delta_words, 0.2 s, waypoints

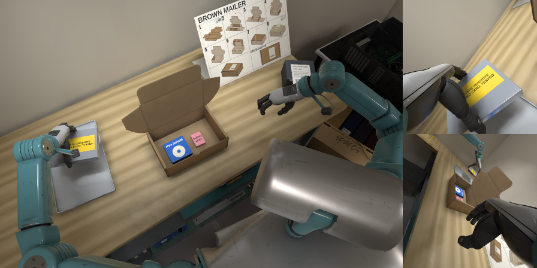R 230 761 517, -12 99 8, -99 -12 4, 43, tips 15 18 124, 21 76 125, 4 75 125. L -444 800 406, -1 100 2, 22 2 -98, 96, tips 5 17 120, 22 -110 121, 4 -109 123. Base. Camera 913, -1 87 49, 100 1 0

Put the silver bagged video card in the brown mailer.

R right 1 open 1t500500500 L right 40 up 10 near 30 ccw 3 tipright 1t502462505i499523505m499521502 B500500500
